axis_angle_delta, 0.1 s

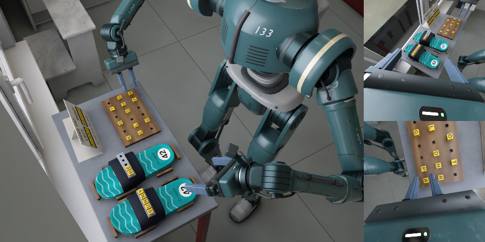R 323 -325 65, 9 46 -88, 98 -19 0, 27. L 438 200 294, 31 -72 -62, -95 -19 -26, 110. Base. Camera 772 495 1179, -37 -43 -83, -77 64 1

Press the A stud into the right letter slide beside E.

right position: -0.2 -0.3 -1.5; rotation: -0.74 0.67 -0.10 0.3
left position: 0.0 0.0 0.0
